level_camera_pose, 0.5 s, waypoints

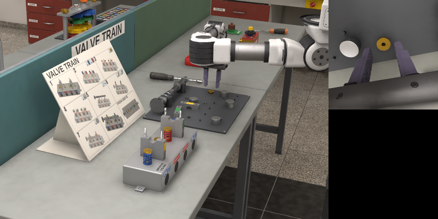R 215 762 2066, 1 100 0, -93 1 37, 38. Base. Camera 1671, 1 39 92, 100 -3 0
R554691767501600500407501537038 B500500500

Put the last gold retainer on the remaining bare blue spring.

R554696766500600501407500537038
